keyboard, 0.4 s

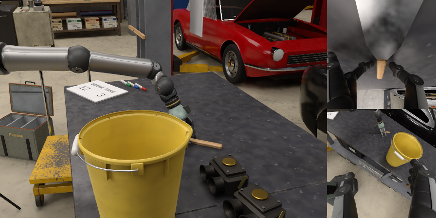R -487 224 698, 63 65 41, 73 -32 -60, 126, tips 0 -75 145, 23 74 147, 0 74 147, -23 74 147. L 106 620 1153, 45 87 -20, 41 -1 91, 33, tips 0 26 145, 23 -101 131, 0 -25 146, -23 -101 131. Camera 639, 0 39 92, 100 1 0

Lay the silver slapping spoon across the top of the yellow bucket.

R> d1 L> d2 f1 w1
